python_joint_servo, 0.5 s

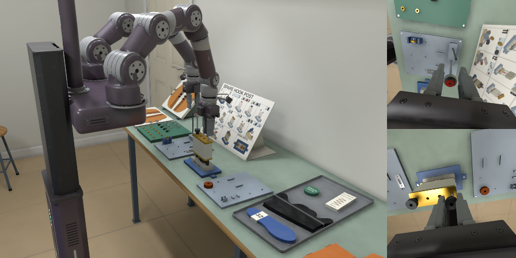R joints -19 46 23 90 -1 22 -161, 446 -52 190, 0 -1 -100, 1 -100 1, 22. L joints 9 53 25 62 1 40 -103, 546 269 199, 0 -1 -100, 100 -5 0, 31. Torso joints 913. Base. Camera -273 -1250 742, 44 82 -36, 88 -47 1
right.servo_j([-0.340, 0.799, 0.398, 1.567, -0.009, 0.379, -2.807])
right.gripper.move(0.022)
left.servo_j([0.164, 0.932, 0.435, 1.076, 0.011, 0.701, -1.794])
left.gripper.move(0.031)
torso.move(0.913)
base.move(0.000, 0.000, 0.000)

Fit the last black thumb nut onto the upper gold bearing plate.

right.servo_j([-0.341, 0.798, 0.398, 1.568, -0.005, 0.377, -2.810])
right.gripper.move(0.000)
left.servo_j([0.176, 0.960, 0.424, 1.049, -0.001, 0.706, -1.745])
